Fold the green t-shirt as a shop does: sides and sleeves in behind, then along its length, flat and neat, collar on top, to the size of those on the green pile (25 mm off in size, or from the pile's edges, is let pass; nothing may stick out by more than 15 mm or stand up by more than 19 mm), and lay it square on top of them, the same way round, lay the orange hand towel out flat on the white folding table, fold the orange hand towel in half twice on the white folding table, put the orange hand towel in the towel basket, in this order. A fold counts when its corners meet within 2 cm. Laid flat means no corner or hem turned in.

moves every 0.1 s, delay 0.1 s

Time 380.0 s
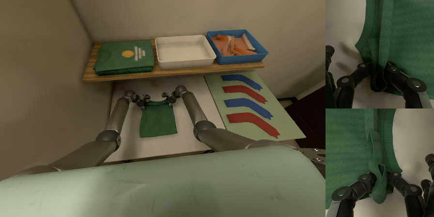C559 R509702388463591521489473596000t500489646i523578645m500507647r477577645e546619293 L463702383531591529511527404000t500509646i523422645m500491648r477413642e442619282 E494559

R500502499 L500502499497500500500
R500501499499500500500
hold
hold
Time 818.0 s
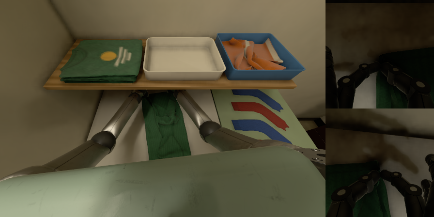C559 R521684402503588548598488515000t500491645i523578645m500508648r477578645e553621291 L458684392488588547599513502000t500510643i523416643m500494646r477414642e436621279 E494559

R501499499500500501500t500494498i500519488m500501495r500517491 Lt500506500i500487491m500496497r500488491
R502499499t500483500i500518488m500516499r500519488 L498499499500500499500t500516501i500481486m500481500r500487490
R502499499500500501500t500480501i500514491m500519500r500515490 L498499499500500499500t500518502m500479500r500489491
R502499499t500482502i500508495m500518502r500510492 L498499498500500499500t500516502i500489491m500481502r500493494
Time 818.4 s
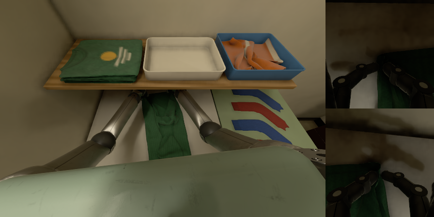C559 R521684402502588548598489515012t500484644i523595635m500514645r477594636e553621291 L457683392489588547599511502013t500517644i523405636m500487645r477403634e436621279 E494559

R502499499500500501500t500492501i500505496m500508501r500506495 L498499498500500499500t500507501i500496496m500492501
Rt500498500i500503497m500501500 Li500497497m500499500
R502499500500500501500i500502498 L498499499500500499500i500499499m500501500
Rt500501500i500502498 Lt500499500m500501500
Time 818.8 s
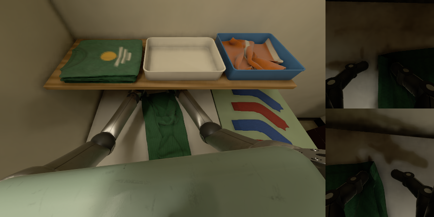C559 R522684403501588548598491515035t500473645i523599632m500526647r477602630e554622291 L457684391491588546600509502035t500528645i523398629m500474646r477398629e436621278 E494559

R502499499 L499499499
L499498499
hold
Ri500503498 L499499499
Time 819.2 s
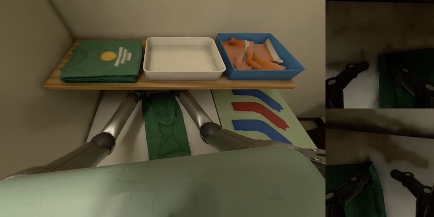C559 R522684402501588548598491515034t500473645i523598633m500525646r477602629e554622290 L456683391491588546600509502034t500527645i523398629m500475646r477398629e436622278 E494559

hold
Ri500504496
Ri500503497
hold
